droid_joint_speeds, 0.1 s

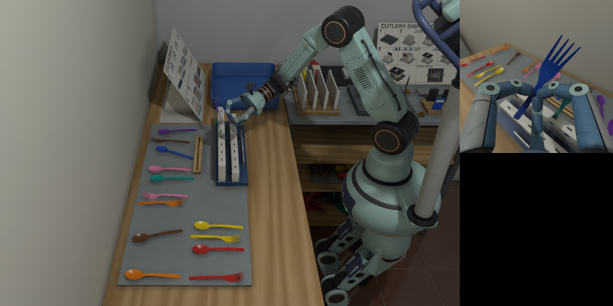R joints 40 29 116 94 69 -33, 517 -150 1074, 77 55 -34, 41 -82 -40, 6, tips 0 -14 132, 7 5 130, -7 6 130. Torso joints 303. Base. Camera 530 1086 1973, -1 -76 -65, -100 0 2

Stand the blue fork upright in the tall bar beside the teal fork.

[0.10, 0.25, 0.15, 1.25, 0.12, -1.49, 1.00, 0.000, 0.000, 0.000, 0.000, 0.000, 0.000, 0.000, 0.000, 0.000, 0.000, 0.000, 0.000, 0.00]
